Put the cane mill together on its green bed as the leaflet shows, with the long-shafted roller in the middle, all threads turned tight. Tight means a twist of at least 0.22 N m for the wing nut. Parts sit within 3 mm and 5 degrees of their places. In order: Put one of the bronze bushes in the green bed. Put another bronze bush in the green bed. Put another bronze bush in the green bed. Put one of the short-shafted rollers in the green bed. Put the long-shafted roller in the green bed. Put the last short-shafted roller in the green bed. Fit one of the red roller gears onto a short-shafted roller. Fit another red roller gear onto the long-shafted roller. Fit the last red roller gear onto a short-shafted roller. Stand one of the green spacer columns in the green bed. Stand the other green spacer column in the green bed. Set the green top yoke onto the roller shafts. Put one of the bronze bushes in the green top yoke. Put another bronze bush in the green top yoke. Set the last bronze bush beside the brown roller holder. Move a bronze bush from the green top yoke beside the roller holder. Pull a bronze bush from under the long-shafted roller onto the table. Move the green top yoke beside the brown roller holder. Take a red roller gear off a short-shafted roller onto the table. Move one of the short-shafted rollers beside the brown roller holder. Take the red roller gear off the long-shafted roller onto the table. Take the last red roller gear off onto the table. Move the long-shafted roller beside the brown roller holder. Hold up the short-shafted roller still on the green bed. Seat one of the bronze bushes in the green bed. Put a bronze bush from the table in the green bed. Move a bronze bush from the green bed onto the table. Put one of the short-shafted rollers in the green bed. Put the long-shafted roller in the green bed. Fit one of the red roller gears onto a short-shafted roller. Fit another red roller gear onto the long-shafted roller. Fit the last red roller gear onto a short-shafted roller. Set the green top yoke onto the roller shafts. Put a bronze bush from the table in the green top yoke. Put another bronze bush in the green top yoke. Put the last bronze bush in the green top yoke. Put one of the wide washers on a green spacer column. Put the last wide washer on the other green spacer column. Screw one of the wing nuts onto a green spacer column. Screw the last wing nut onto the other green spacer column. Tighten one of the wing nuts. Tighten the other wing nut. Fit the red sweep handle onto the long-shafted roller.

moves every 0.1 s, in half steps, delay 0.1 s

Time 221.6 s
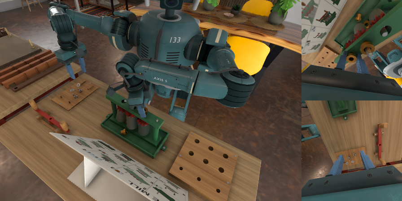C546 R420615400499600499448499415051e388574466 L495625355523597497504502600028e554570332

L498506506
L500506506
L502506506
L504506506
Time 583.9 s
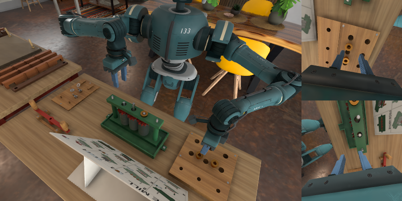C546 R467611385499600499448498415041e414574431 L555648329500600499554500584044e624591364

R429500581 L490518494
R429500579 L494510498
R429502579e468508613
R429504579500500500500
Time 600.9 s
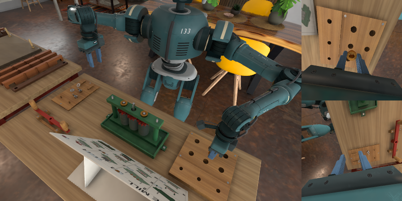C546 R435615421499600499448499415041e401582485 L561647326499600498559502581028e626589365

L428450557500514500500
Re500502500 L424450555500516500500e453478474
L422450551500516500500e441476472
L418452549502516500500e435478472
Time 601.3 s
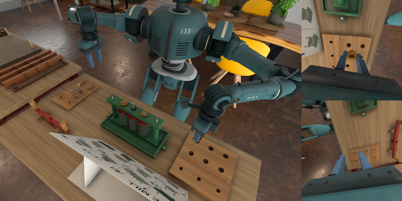C546 R435615421499600499448499415041e401582485 L546637338500600499567501574028e618585360

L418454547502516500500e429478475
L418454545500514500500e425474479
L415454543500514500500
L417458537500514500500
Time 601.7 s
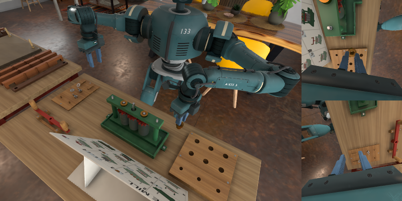C546 R435615421499600499448499415041e401583485 L528626348500600499575501566014e603580355

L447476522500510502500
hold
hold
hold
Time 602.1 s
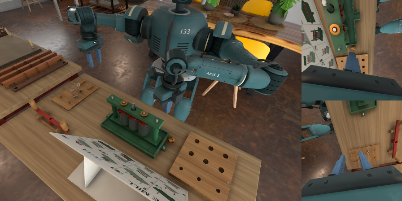C546 R435615421499600499448499415041e401583485 L516621353500600499580501560000e591577353

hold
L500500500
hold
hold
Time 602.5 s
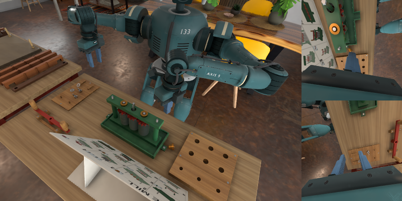C546 R435615421499600499448499415041e401583485 L517621353499600499580501560000e592577353

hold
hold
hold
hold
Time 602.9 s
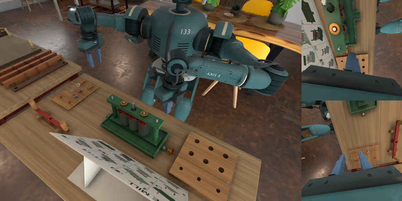C546 R435615421499600499448499415041e401583485 L517621353499600499580501560000e592577353

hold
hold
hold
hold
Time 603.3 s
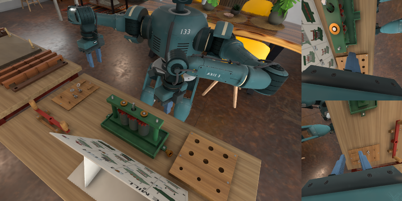C546 R435615421499600499448499415041e401583485 L517621353499600499580501560000e592577353

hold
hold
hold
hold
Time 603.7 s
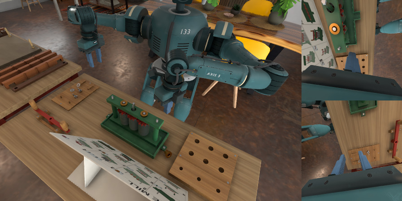C546 R435615421499600499448499415041e401583485 L517621353499600499580501560000e592577353

L500498500500500500540
L502492498500500500540
L508486496500500500540
L518486489500500500532
